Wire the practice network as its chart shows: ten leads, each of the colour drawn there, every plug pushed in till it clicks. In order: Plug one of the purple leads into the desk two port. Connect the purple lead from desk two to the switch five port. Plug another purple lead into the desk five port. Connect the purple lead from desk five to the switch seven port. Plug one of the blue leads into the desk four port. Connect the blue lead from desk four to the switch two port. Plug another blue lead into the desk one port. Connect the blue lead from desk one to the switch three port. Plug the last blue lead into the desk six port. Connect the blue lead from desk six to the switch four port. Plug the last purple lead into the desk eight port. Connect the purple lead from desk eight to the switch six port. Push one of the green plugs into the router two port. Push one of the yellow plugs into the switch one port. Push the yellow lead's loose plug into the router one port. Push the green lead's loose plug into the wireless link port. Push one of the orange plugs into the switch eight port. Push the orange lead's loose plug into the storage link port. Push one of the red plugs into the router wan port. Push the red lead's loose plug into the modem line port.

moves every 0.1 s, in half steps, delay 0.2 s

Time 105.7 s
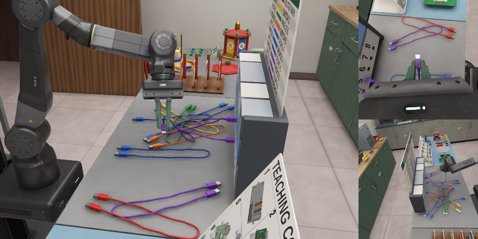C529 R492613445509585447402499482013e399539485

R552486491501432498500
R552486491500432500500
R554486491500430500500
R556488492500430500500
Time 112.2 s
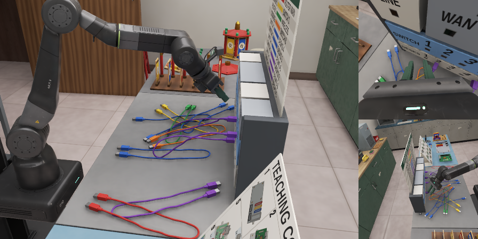C529 R539619509560576527542500409025e415544491

R497526598503478495500
R494532585503486497500
R511546559502492499500
R531552533
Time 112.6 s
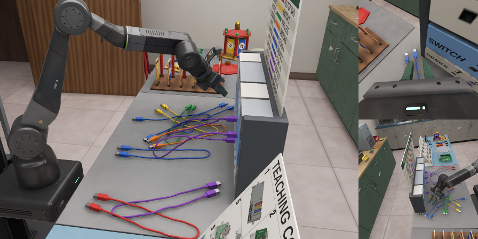C529 R540625532557572539557500418025e420547497

R532550511
R520534501
R509516496
hold
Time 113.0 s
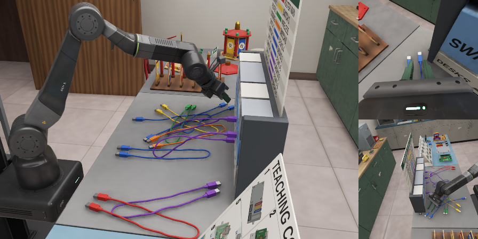C529 R545635538556572541559500419025e428552502

hold
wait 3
R497496497
hold
hold
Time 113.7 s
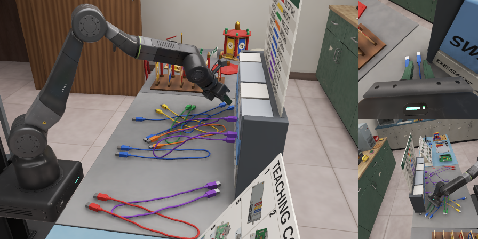C529 R546636538556572541559500419025e430554502

hold
R509508506
R517518513501500498500
R521530516
R519532513501502498500
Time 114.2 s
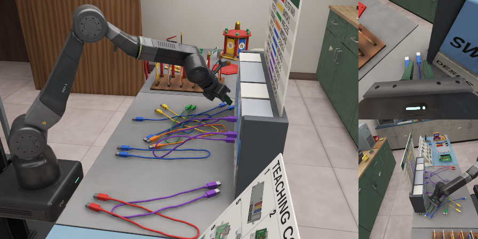C529 R547638539556572541559500419025e430554502

R512528509
R503518503500500500475
R498508499
hold
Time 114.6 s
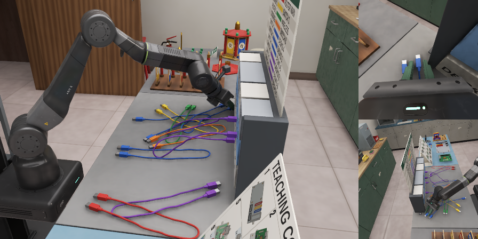C529 R551644541557571541558500419025e435558505

hold
hold
hold
R497500497
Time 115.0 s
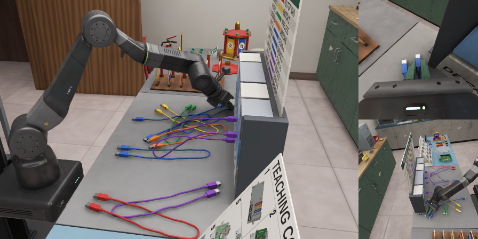C529 R551645541557571541559500419013e436559505

R481498493
R467496485
R455484476500500500500
R452466471
R455438466
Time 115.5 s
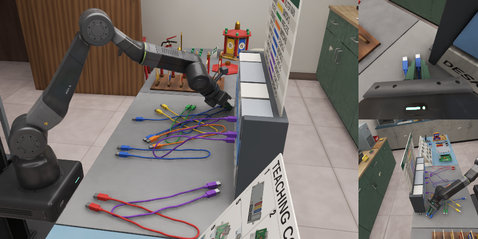C529 R546645539557571541559500419013e431555503

R465418460500502500500
R464410449500506500500
R456416439500512500500
R451428427500526500500
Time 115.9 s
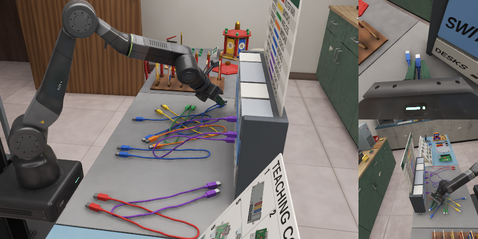C529 R539633533557571541558500419013e422549499

R449440418499536502500
R448450414499540502500
R450456408500542500500
R450458406498544499500
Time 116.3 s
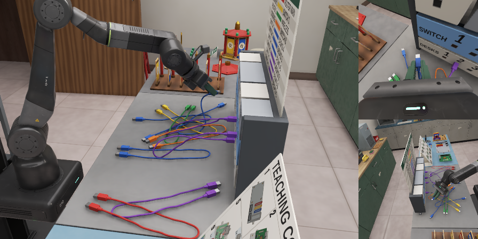C529 R528617516564571528540500408013e402540491

R450458406498544499500
R450458408500542500500
R452460409499540502500
R454462414499534502500
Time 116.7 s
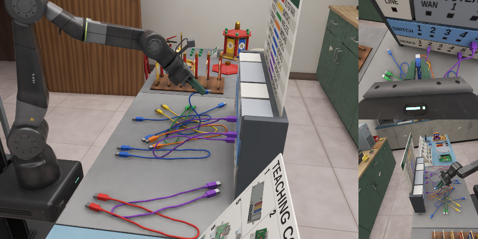C529 R517608496570571507510500400013e387536487

R460466423500526500500
R469474444500516500500
R480484466
R490494483
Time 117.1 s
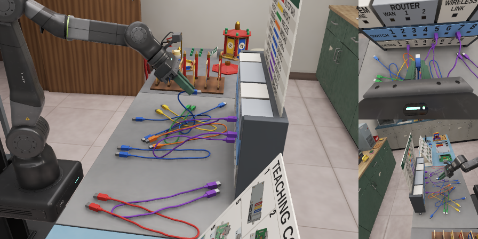C529 R508600479569572492488501401013e378535484

hold
hold
hold
R500498500
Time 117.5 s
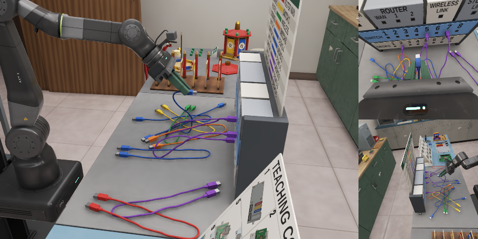C529 R506599476569572491486500401013e377535484

R502500501
R508508508
R517520515
R527534515
R536542514
